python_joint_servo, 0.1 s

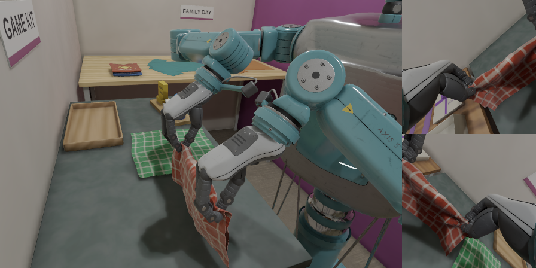R joints 94 41 -81 125 50 -99 89, 502 -158 150, 1 -2 -100, 98 -21 2, 0, tips 17 36 123, 21 50 124, 5 44 124. L joints 72 15 -54 105 31 -101 51, 551 34 151, 4 1 -100, -98 18 -3, 0, tips 17 -43 123, 22 -55 125, 4 -52 124. Torso joints 239. Base. Camera 749 239 425, -54 -71 -46, -82 58 7
right.servo_j([1.643, 0.721, -1.417, 2.173, 0.875, -1.724, 1.553])
right.gripper.move(0.000)
right.move_thumb(0.017, 0.036, 0.123)
right.move_index(0.021, 0.050, 0.124)
right.move_middle(0.005, 0.044, 0.124)
left.servo_j([1.256, 0.255, -0.950, 1.838, 0.536, -1.757, 0.887])
left.gripper.move(0.000)
left.move_thumb(0.017, -0.043, 0.123)
left.move_index(0.022, -0.055, 0.125)
left.move_middle(0.004, -0.052, 0.124)
torso.move(0.239)
base.move(0.000, 0.000, 0.000)

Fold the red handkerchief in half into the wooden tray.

right.servo_j([1.661, 0.687, -1.423, 2.013, 0.848, -1.582, 1.395])
right.move_thumb(0.017, 0.048, 0.119)
right.move_index(0.020, 0.043, 0.120)
right.move_middle(0.005, 0.040, 0.122)
left.servo_j([1.283, 0.244, -0.937, 1.748, 0.501, -1.726, 0.898])
left.move_thumb(0.017, -0.055, 0.117)
left.move_index(0.020, -0.044, 0.121)
left.move_middle(0.005, -0.049, 0.123)
torso.move(0.238)
